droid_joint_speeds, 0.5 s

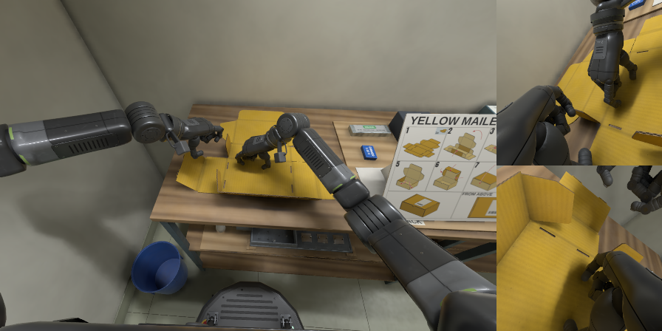R joints 47 9 -40 69 60 -75 -46, 526 -1 829, 1 1 -100, 20 98 1, 39, tips 15 10 115, 15 85 117, 6 44 75, -10 40 66, -21 39 60. L joints 85 51 -99 103 70 -32 18, 517 137 924, 12 -12 -99, -71 68 -17, 31, tips 16 -15 107, 16 -78 107, 6 -44 74, -10 -40 66, -22 -39 60. Torso joints 316. Base. Head 2 50. Camera 80 3 1400, 62 2 -79, 3 -100 0

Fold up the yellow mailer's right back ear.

[0.01, -0.01, 0.00, 0.03, -0.01, -0.01, 0.05, 0.60, 0.002, 0.005, -0.007, 0.001, -0.008, -0.008, 0.000, 0.000, 0.000, 0.000, 0.000, 0.000, 0.000, 0.000, 0.000, 0.00, 0.00, 0.00, 0.00, 0.00, 0.00, 0.00, 0.68, 0.000, 0.000, 0.000, 0.000, 0.000, 0.000, 0.000, 0.000, 0.000, 0.000, 0.000, 0.000, 0.000, 0.000, 0.000, 0.000, 0.000, 0.000, 0.000, 0.00, 0.00]
